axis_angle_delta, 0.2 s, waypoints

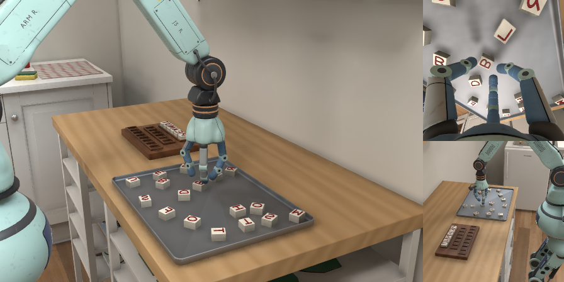R 465 -24 925, -1 0 -100, 45 -89 0, 32, tips 0 -42 147, 13 7 147, -13 7 147. Base. Camera 1 -952 1377, 43 84 -33, 89 -46 -1

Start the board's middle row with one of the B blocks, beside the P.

position: -0.1 0.1 -0.7; rotation: 0.00 0.00 1.00 0.2; gripper: 3.2; thumb: 0.0 0.0 0.0; index: 0.0 0.0 0.0; middle: -0.1 0.0 0.0
base: 0.0 0.0 0.0
